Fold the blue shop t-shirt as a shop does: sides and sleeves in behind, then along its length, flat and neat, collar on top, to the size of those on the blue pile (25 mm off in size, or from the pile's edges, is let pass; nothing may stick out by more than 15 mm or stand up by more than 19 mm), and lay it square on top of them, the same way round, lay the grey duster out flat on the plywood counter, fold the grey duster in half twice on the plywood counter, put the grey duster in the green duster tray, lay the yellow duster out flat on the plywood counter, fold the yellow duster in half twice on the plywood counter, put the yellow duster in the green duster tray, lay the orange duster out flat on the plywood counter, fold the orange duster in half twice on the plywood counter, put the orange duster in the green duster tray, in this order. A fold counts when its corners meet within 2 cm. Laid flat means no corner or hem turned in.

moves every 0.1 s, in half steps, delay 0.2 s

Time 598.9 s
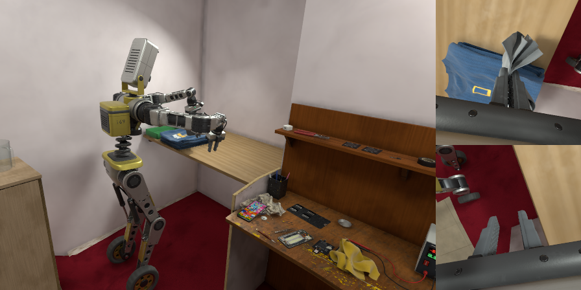C519 R498635615485597521581500559030e485574535 L463613707514598514432520430004e389581720

L470500555494500506500
L470500560494500506500
L468500561496500505500
L465500564496500505500
L464500566494500506500
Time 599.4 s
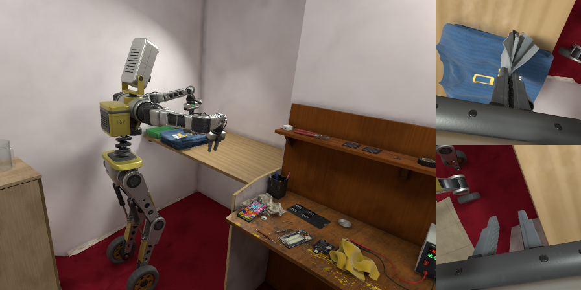C519 R498635615485597521581500559030e485574535 L456613722507599507431510428004e383580724

L463500570494500506500
L460500571496500505500
L458500572496500505500
L459500568496500505500
L474500544497500503500
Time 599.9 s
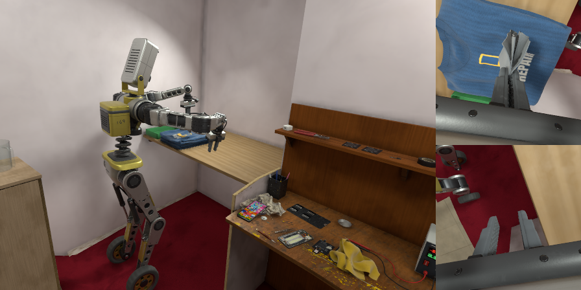C519 R498635615485597521581500559030e485574535 L446614741502600502431503428004e377579727

hold
hold
hold
L500500500
hold
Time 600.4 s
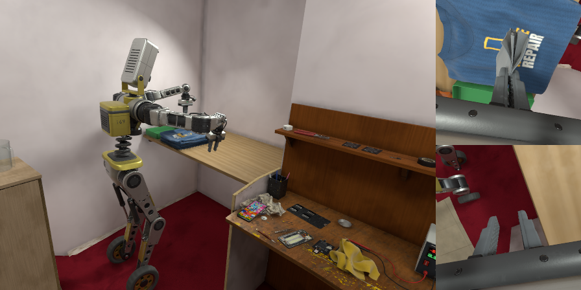C519 R498635615485597521581500559030e485574535 L441613750500600500430500428004e375578728

hold
hold
hold
hold
hold
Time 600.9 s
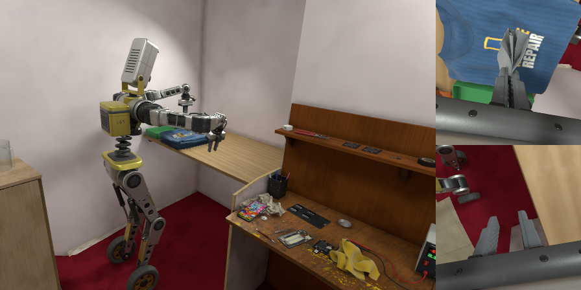C519 R498635615485597521581500559030e485574535 L441613750500600500430500428004e375578728

hold
B503500500
B514500500
B530500500
B543500500
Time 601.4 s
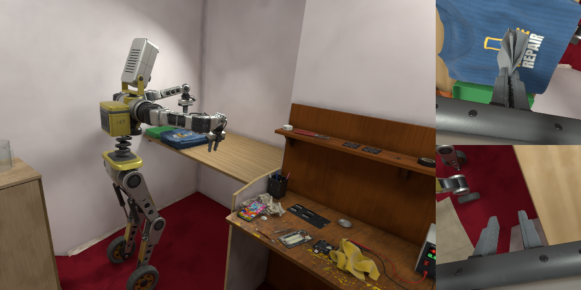C519 R498635615485597521581500559030e485574536 L441613750500600500431500428004e375578728

B548500500
B544500500
B533500500
B516500500
hold
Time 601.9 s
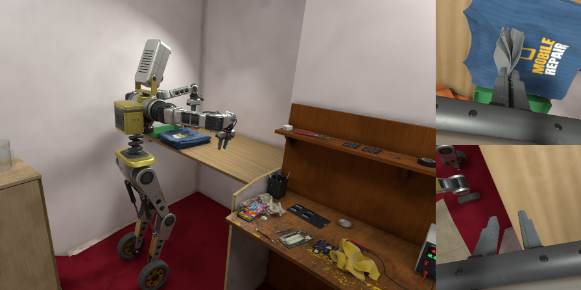C519 R514635629484597521581500559030e501574549 L457614764500600500431500428004e391578742

hold
hold
hold
hold
hold
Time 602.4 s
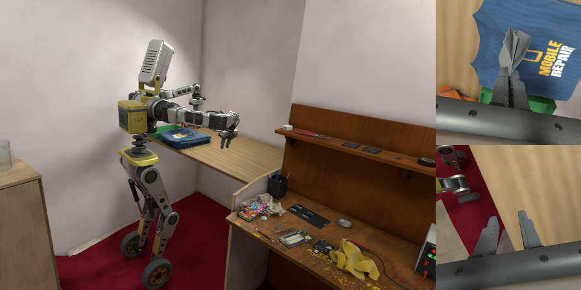C519 R517635631485597521581500559030e504574552 L460613766500600500430501428004e394578744

hold
L475500529500500500500
L450500559
L439500570501500498500
L444498567503500499500
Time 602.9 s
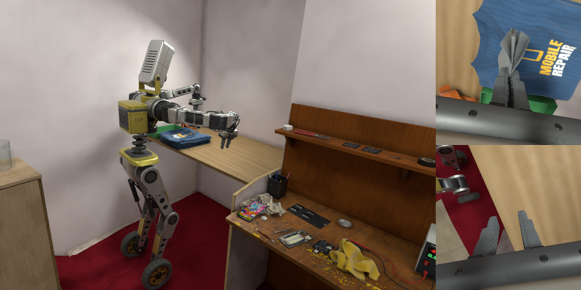C519 R517635631485597521581500559030e504574552 L458613769500600501430500428004e393578745

L448498562503500499500
L450500559
L449500554503500499500
L452500551
L455500548
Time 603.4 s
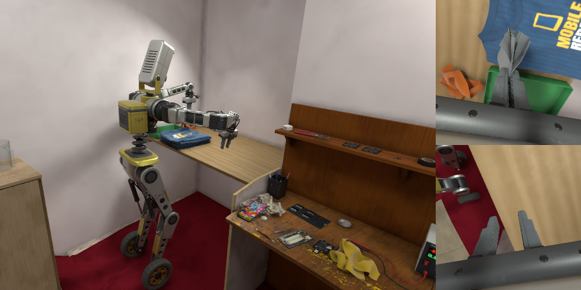C519 R517635632485597521581500559030e504574552 L443613787502600501430502428004e384577747

L459502545
L459506543503498499500
L460508541
L461510539503500499500
L466512537
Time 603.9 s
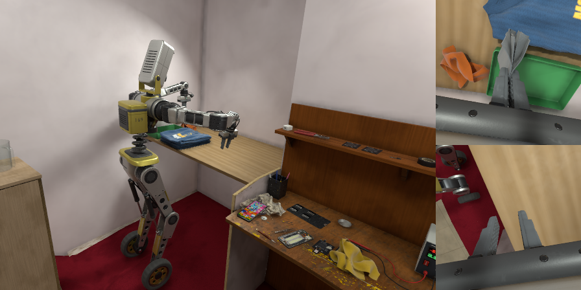C519 R517635632485597521581500559030e504574552 L431614800503600503431504428004e381576748

L466514535
L470514532501500498500
L470514530503500499500
L474516525
L485510514
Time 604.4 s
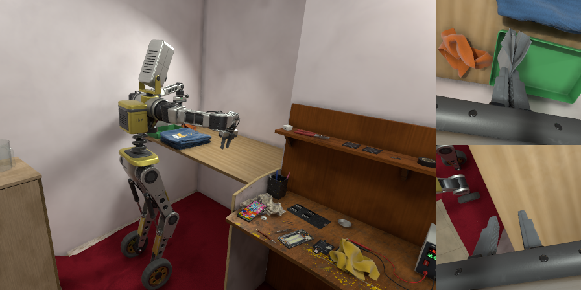C519 R517635632485597521581500559030e504574552 L422617810504600504431506428004e381575748

hold
L499500502
L500500500500500500500
hold
hold
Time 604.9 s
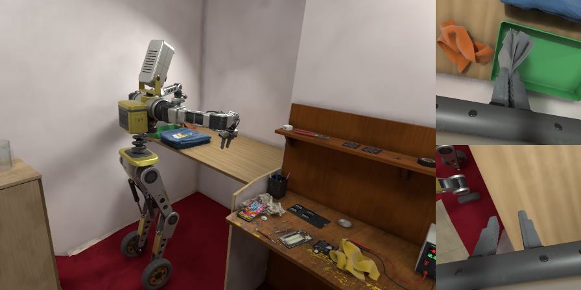C519 R517635632485597521581500559030e504574552 L418620814504600505431507428004e383575748

hold
hold
hold
hold
hold
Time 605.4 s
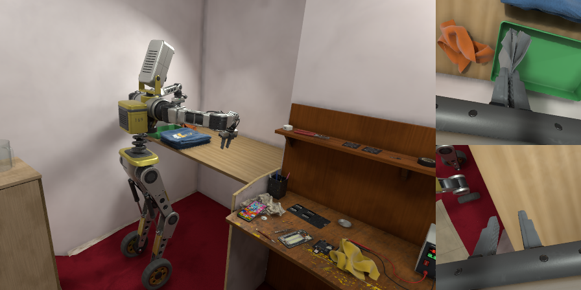C519 R517635632485597521581500559030e504574552 L418619813505600505431507428004e382575748

hold
hold
hold
L497518501
L497536503501500498500
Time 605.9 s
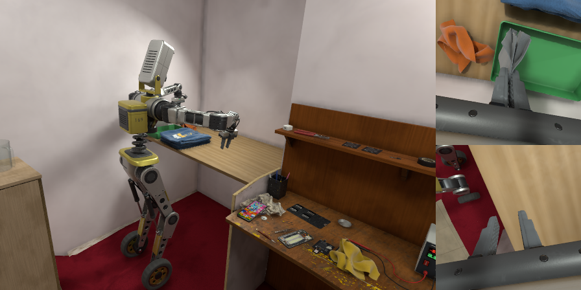C519 R517635632485597521581500559030e504574552 L418619813505600505431507428004e382575748

L496544505
L494542504
L497542501503500499500
L497542501
L496542501503500497500e478520503
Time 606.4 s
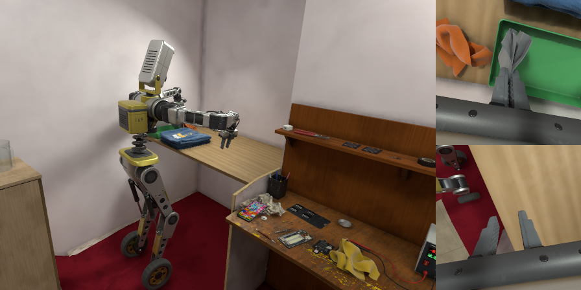C519 R517635632485597521581500559030e504574552 L418629814506600506431508428004e381579748

L494540498504500495500e467520503
L491540495504500495500e458522500
L490538492504500495500
L489534490506500494500
L488530487510500491500
